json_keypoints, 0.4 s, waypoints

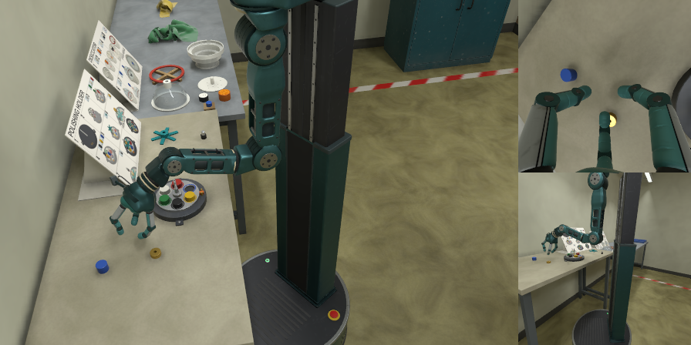R 467 -151 76, 35 -14 -93, -92 16 -37, 47, tips 0 -32 152, 27 16 152, -27 16 152. Base. Camera 761 757 1018, -50 -57 -65, -73 68 -4
{"arm": {"points": [426.0, -134.1, 187.7, 498.1, -156.4, 88.7, 436.9, -145.4, 64.2], "thumb": [0.0, -32.1, 152.4], "index": [27.4, 15.8, 152.4], "middle": [-27.1, 15.6, 152.2]}, "base": [0.0, 0.0, 0.000]}

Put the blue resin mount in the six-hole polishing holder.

{"arm": {"points": [547.1, -134.0, 170.9, 611.6, -143.6, 64.7, 547.2, -142.4, 46.6], "thumb": [0.0, -32.2, 152.4], "index": [27.0, 15.9, 152.3], "middle": [-26.7, 15.7, 152.3]}}
